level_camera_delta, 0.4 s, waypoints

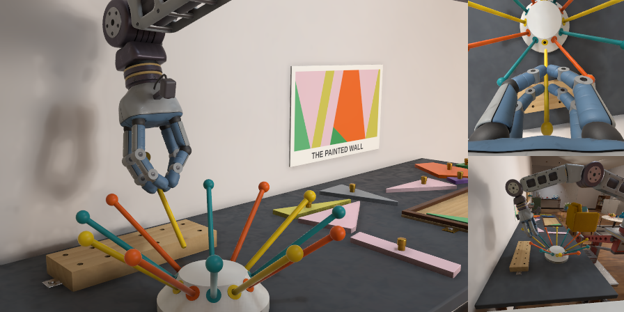R -109 181 773, 19 94 -29, -84 0 -55, 0, tips 18 -5 146, 18 8 146, -18 10 147, -18 -10 147. Base. Camera 326, 0 18 98, 100 0 0

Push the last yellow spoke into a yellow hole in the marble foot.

R511517487498500499500t500503499i500497498m500494498r500506498
